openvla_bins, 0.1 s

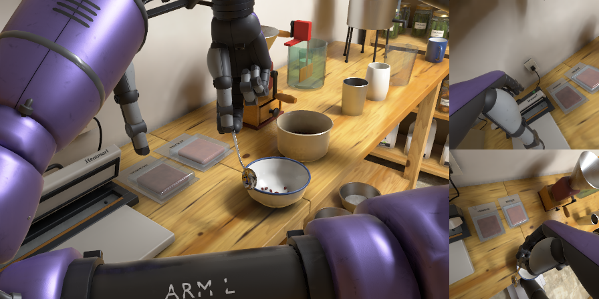R 8 -60 932, 0 100 -9, 16 9 98, 0, tips 26 72 216, 41 87 217, 10 88 218, -18 75 98, -39 73 89. L -233 -40 810, 3 87 50, 77 30 -57, 168, tips 26 19 216, 37 -182 218, 7 -183 219, -22 -184 213, -49 -181 180. Camera 613, -3 -86 -50

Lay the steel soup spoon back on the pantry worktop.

121 140 127 120 126 124 0 128 128 128 128 128 128 128 128 128 128 128 128 128 128 128 128 128 128 128 128 128 255 128 128 128 128 128 128 128 128 128 128 128 128 128 128 128
